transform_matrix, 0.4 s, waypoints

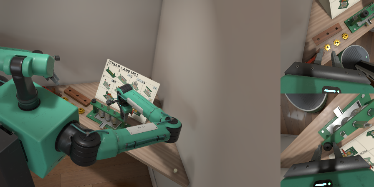R 556 -109 128, 0 0 -100, 50 86 0, 37. L 515 368 171, 29 -30 -91, -71 -71 0, 29. Base. Camera -395 -699 1443, 63 33 -71, 54 -84 8
right matrix: -0.864 0.503 0.005 0.556 0.503 0.864 -0.001 -0.109 -0.004 0.002 -1.000 0.128; gripper: 0.037
left matrix: 0.642 -0.708 0.294 0.515 -0.642 -0.706 -0.299 0.368 0.419 0.003 -0.908 0.171; gripper: 0.029
base: 0.000 0.000 0.000

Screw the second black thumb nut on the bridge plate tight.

right matrix: -0.956 -0.294 0.003 0.556 -0.294 0.956 0.002 -0.109 -0.004 0.001 -1.000 0.128
left matrix: 0.642 -0.708 0.294 0.515 -0.643 -0.706 -0.298 0.368 0.419 0.002 -0.908 0.171
